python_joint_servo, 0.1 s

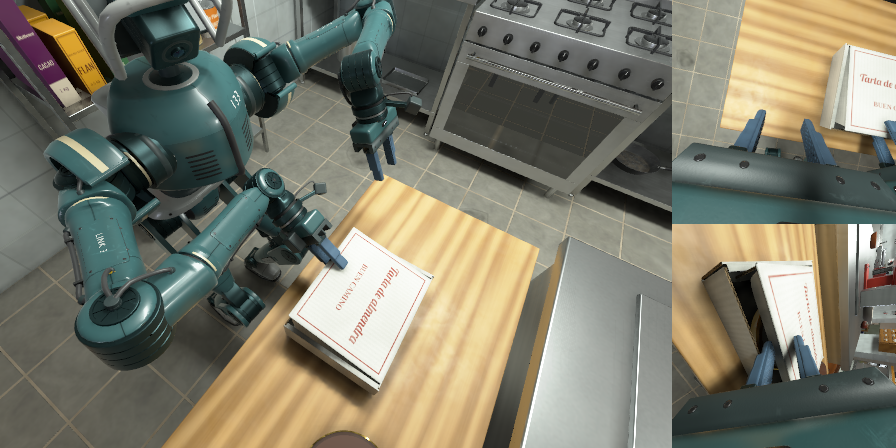R joints 100 27 -101 130 -139 93 17, 453 -57 894, 80 1 -60, 60 -1 80, 28. L joints 124 48 -101 121 -86 84 71, 436 168 977, 41 1 -91, -2 -100 -2, 50. Torso joints 254. Base. Camera 589 -324 1458, -27 51 -82, 85 53 5
right.servo_j([1.738, 0.463, -1.761, 2.277, -2.432, 1.632, 0.291])
right.gripper.move(0.028)
left.servo_j([2.164, 0.831, -1.756, 2.109, -1.509, 1.466, 1.240])
left.gripper.move(0.050)
torso.move(0.254)
base.move(0.000, 0.000, 0.000)

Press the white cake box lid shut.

right.servo_j([1.755, 0.496, -1.634, 2.148, -2.071, 1.554, 0.104])
right.gripper.move(0.063)
left.servo_j([2.163, 0.830, -1.757, 2.109, -1.511, 1.466, 1.241])
